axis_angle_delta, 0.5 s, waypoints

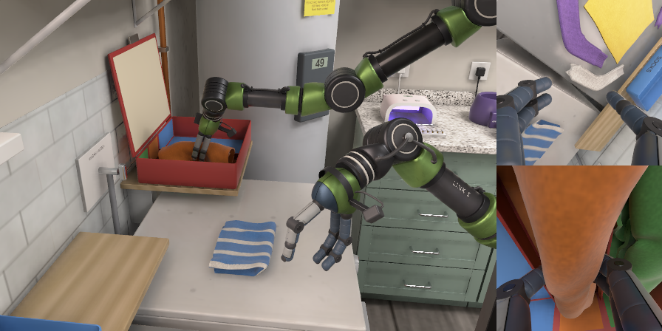R 793 -284 83, 31 6 -95, -1 100 6, 14, tips 0 -29 145, 12 1 147, -12 3 146. L 463 324 194, 36 31 -88, 68 56 47, 69, tips 0 43 145, 12 -42 147, -12 -43 147. Base. Camera 488 916 628, 11 -90 -42, -99 -13 1

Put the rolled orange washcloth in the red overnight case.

right position: 0.0 -0.4 -0.2; rotation: -1.00 -0.07 0.01 1.4; gripper: 2.2; thumb: 0.0 0.9 0.0; index: 0.0 1.9 -0.1; middle: 0.0 1.7 0.0
left position: 0.0 0.0 0.0; gripper: 6.9; thumb: 0.0 0.0 0.0; index: 0.0 0.0 0.0; middle: 0.0 0.0 0.0
base: 0.0 0.0 0.0
